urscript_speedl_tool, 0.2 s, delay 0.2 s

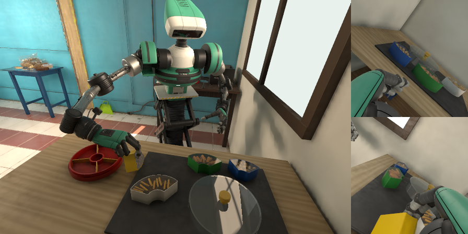R -149 383 456, 40 91 3, 91 -40 -14, 39, tips 15 17 124, 24 72 126, 7 72 125, -10 43 56, -22 42 51. L 196 396 741, -82 26 -51, -53 1 85, 96, tips 15 12 123, 21 -106 124, 4 -106 125, -13 -107 122, -28 -104 102. Base. Camera 467, 1 44 90, 100 -3 0

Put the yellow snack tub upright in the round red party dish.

speedl(in_tool([0.065, 0.091, -0.037, -0.31, -0.13, 0.25]), a=5) # right
rq_move(189) # right
set_thumb([0.000, 0.000, 0.000]) # right
set_index([0.000, 0.000, 0.000]) # right
set_middle([0.000, 0.000, 0.000]) # right
set_ring([0.000, 0.000, 0.000]) # right
set_little([0.000, 0.000, 0.000]) # right
speedl(in_tool([0.000, 0.000, 0.000, 0.00, 0.00, 0.00]), a=5) # left
rq_move(0) # left
set_thumb([0.000, 0.000, 0.000]) # left
set_index([0.000, 0.000, 0.000]) # left
set_middle([0.000, 0.000, 0.000]) # left
set_ring([0.000, 0.000, 0.000]) # left
set_little([0.000, 0.000, 0.000]) # left
set_base([0.000, 0.000, 0.00])
